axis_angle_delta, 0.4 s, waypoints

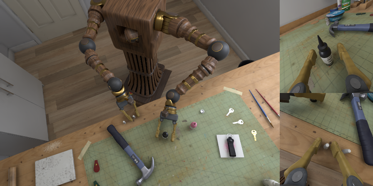R 584 237 16, 40 60 -69, 82 -57 -1, 28. L 622 432 35, 94 16 -31, 17 -99 0, 62. Camera 754 441 861, -33 -25 -91, -41 91 -10

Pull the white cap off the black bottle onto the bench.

right position: -0.6 -1.3 4.9; rotation: 0.99 0.02 -0.13 0.2; gripper: 4.4
left position: -5.1 -1.2 1.6; rotation: -0.22 0.97 0.11 1.9; gripper: 6.7
